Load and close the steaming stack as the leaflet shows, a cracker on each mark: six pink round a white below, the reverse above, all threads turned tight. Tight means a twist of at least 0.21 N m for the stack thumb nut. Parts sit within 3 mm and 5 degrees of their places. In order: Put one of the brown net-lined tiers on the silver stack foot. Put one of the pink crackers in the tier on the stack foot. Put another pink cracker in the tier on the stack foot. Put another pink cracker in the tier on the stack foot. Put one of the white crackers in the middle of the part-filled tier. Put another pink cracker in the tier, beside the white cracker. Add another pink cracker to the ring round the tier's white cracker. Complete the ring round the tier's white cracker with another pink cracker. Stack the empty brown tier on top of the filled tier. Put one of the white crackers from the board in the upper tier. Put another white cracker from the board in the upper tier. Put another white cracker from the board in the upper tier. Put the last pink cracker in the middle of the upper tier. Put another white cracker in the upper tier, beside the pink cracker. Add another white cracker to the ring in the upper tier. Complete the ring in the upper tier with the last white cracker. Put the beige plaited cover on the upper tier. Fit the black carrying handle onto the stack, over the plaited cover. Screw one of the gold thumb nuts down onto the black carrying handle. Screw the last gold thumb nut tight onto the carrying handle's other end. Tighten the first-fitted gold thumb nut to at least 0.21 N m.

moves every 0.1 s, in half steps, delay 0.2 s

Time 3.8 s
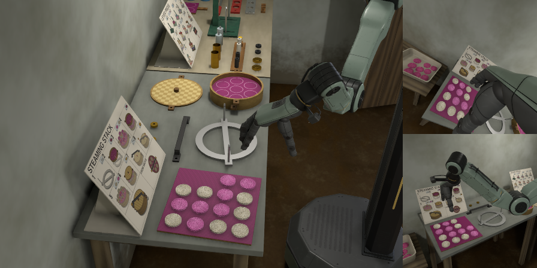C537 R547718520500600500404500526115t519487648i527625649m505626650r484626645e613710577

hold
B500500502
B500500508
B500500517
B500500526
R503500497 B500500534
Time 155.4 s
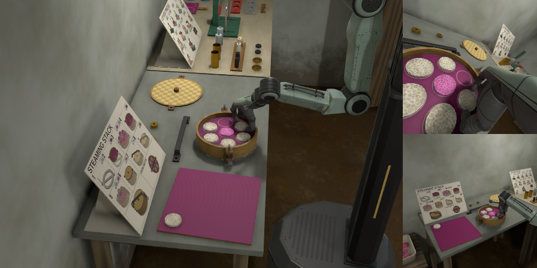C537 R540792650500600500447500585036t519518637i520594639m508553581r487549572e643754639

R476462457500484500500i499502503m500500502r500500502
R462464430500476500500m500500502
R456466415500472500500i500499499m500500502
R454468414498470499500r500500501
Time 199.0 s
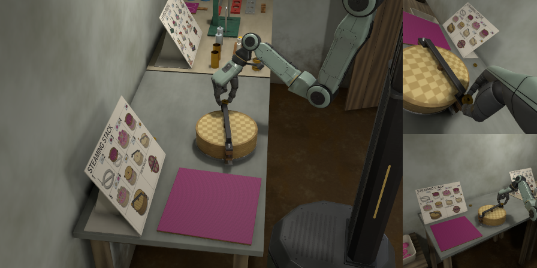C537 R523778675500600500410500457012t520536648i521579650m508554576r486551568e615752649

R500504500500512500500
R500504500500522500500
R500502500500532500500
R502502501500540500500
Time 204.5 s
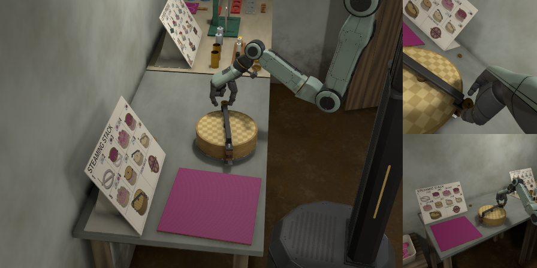C537 R521780673500600500400500497024t517524649i520582650m508552589r486549580e622754643

R506498531t500499500
R507500536t498498501
R508500535i499495500
R479502519
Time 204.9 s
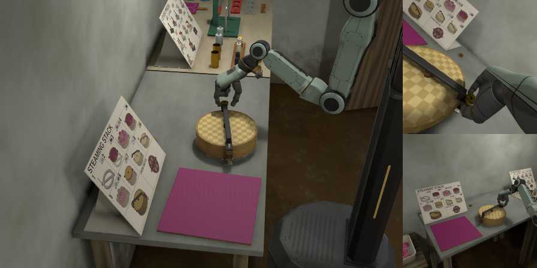C537 R525780674499600500400499497019t521531648i520587650m508552589r486549580e625754642

R449500502i500494500
R465498487i500499500
R499500476
R506500464t503504499
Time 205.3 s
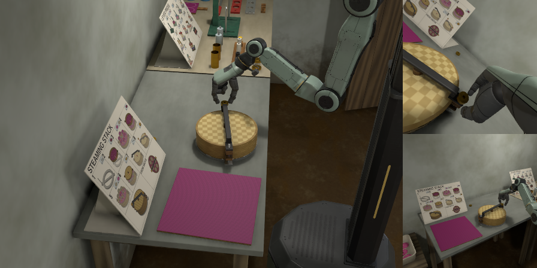C537 R521780679500600500400500497019t519529649i520582650m508552589r486549580e620754645

R503500461t505505499
R520500475t506507499i500501500
R536500493t505508499
R526500516t501503500
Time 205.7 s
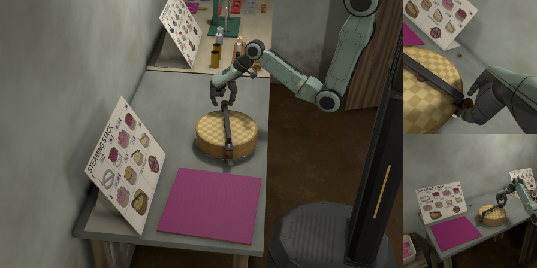C537 R521780673500600500400500497024t517524649i520582650m508552589r486549580e622754643

R506500531t499499500
R507500536
R508500535i500495499
R478502521t499499500i500494498
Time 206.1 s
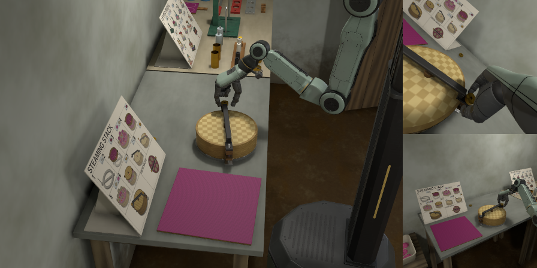C537 R525780675499600500400499497020t521531648i520587651m508552589r486549580e625754642

R449500502i500494498
R466500485i500499500
R497500475i500501501
R506500464
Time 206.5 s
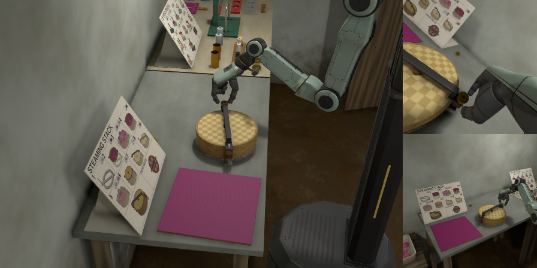C537 R521780679500600500400500497018t520530648i520581649m508552589r486549580e620754645

R502498463t504505500
R507500475t506507500
R515502491t506509500
R513500500t504507499
